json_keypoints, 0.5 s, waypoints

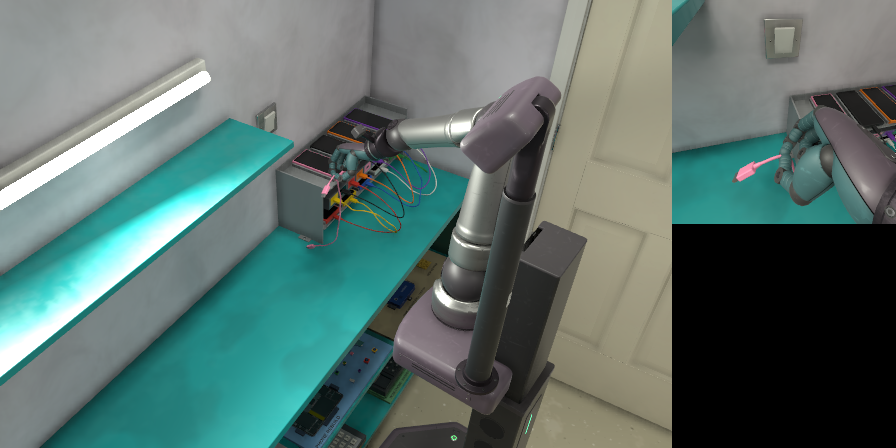R 510 -99 1138, 24 49 -84, 90 -43 0, 0, tips 16 40 105, 20 49 107, 6 45 62, -10 43 56, -22 42 51. Base. Camera -342 1022 2165, 46 -61 -64, -79 -61 1
{"arm": {"points": [482.1, -158.0, 1238.6, 501.4, -94.5, 1138.1, 519.4, -103.1, 1138.1], "thumb": [16.4, 40.0, 105.3], "index": [19.6, 48.6, 106.8], "middle": [6.4, 45.1, 62.4], "ring": [-10.0, 42.9, 55.9], "little": [-21.9, 41.7, 50.7]}, "base": [0.0, 0.0, 0.000]}

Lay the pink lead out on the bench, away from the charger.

{"arm": {"points": [506.9, 16.7, 1116.7, 505.5, 77.0, 1012.5, 525.3, 74.2, 1012.5], "thumb": [19.2, 53.9, 97.5], "index": [22.7, 36.4, 97.7], "middle": [6.3, 44.9, 63.2], "ring": [-10.2, 43.2, 55.8], "little": [-21.2, 40.9, 51.4]}}
